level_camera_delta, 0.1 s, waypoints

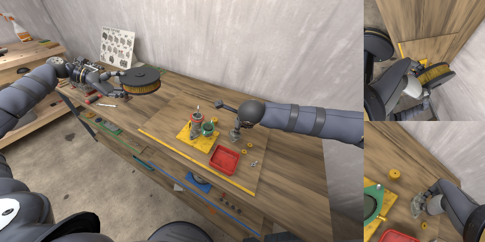R 245 458 383, 0 100 -1, 54 1 84, 0, tips 14 36 124, 16 57 125, 7 45 63, -10 42 56, -22 41 51. L -232 283 506, 98 -17 10, -17 -99 -2, 42, tips 15 -19 124, 21 -76 125, 4 -76 125, -13 -75 121, -28 -72 109. Base. Camera 540, 0 72 69, 100 0 0

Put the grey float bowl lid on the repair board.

R500532500501499500499t503517494i503483493m500500500r499501499l501499501 L500499500500500500486t498478495i499512499m501508498r501504499l500501500 B500500500
